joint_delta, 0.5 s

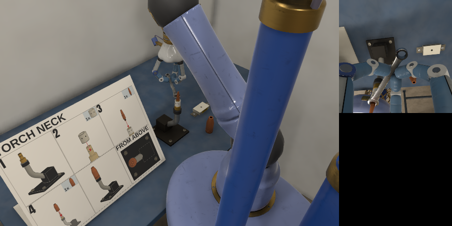R joints -41 37 -60 103 35 64 75, 497 -22 1023, -4 0 -100, -29 -96 1, 6, tips 0 -17 133, 7 4 133, -6 5 133. Torso joints 581. Base. Camera -265 391 1619, 67 -36 -65, -45 -89 2

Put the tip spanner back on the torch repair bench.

R566542550414510521443494t500504498i496498497m504497497 B500500500
